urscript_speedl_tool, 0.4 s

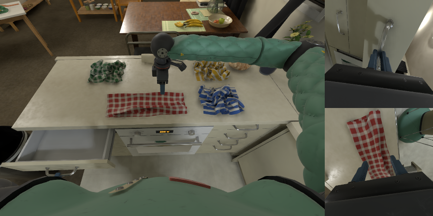R 1 477 461, 0 100 0, 0 0 -100, 64. L -550 784 103, -2 31 95, 1 -95 31, 11. Base. Head 0 55. Camera 1583, 0 82 57, 100 0 0

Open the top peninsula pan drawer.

speedl(in_tool([0.000, 0.000, 0.000, 0.00, 0.00, 0.00]), a=5) # right
rq_move(107) # right
speedl(in_tool([-0.001, -0.024, -0.073, 0.00, 0.02, 0.00]), a=5) # left
rq_move(254) # left
set_base([0.000, 0.000, 0.000])
set_head([0.00, 0.00])
